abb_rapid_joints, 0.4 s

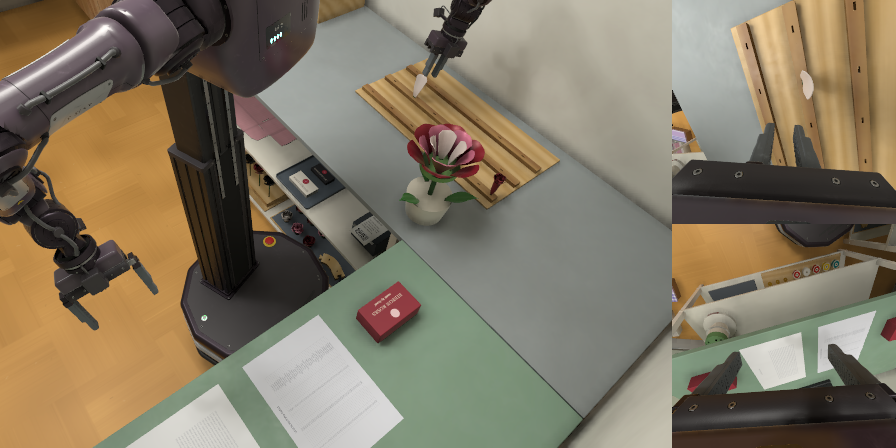R joints -42 102 -81 118 60 -10 105, 70 -448 959, 42 0 -91, 42 89 19, 110. L joints 27 79 -68 53 -65 23 22, 230 623 905, -16 -23 -96, 63 73 -28, 23. Torso joints 915. Base. Camera 569 -636 1822, -25 54 -81, 85 52 8
T_ROB_R: MoveAbsJ [-41.6,102.3,-81.5,118.5,59.6,-10.1,104.5], vmax, fine, tool0;
T_ROB_R: g_MoveTo 110.0;
T_ROB_L: MoveAbsJ [26.6,78.6,-68.3,52.7,-64.7,23.0,21.8], vmax, fine, tool0;
T_ROB_L: g_MoveTo 23.5;
Set_torso [914.6];
Set_base [0.0,0.0,0.0];

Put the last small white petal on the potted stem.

T_ROB_R: MoveAbsJ [-41.6,102.2,-81.4,118.4,59.6,-10.2,104.5], vmax, fine, tool0;
T_ROB_L: MoveAbsJ [38.2,64.4,-86.6,24.5,-68.6,32.7,12.5], vmax, fine, tool0;
Set_base [0.1,0.0,0.0];
